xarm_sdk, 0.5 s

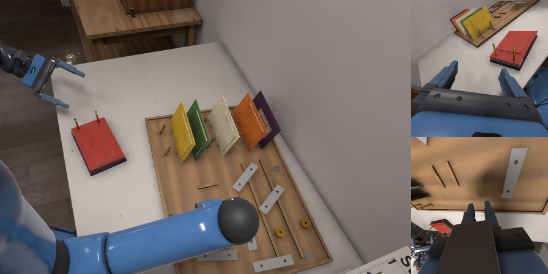R 304 -362 70, 13 31 -94, -73 -61 -30, 25. L 471 163 83, 26 -89 -37, -87 -5 -50, 94. Base. Camera 71 -415 758, 55 19 -81, 46 -88 11
right.set_servo_cartesian([304.0, -361.9, 69.9, -162.3, 8.2, -47.4])
right.set_gripper_position(222)
left.set_servo_cartesian([471.3, 162.9, 83.0, -126.7, -51.8, -133.2])
left.set_gripper_position(850)
base.move(0.0, 0.0, 0.0)

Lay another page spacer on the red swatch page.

right.set_servo_cartesian([283.1, -428.8, 70.3, -178.1, 0.3, -57.6])
left.set_servo_cartesian([471.4, 163.1, 83.2, -126.7, -51.8, -133.2])
base.move(-0.1, -0.1, 0.0)
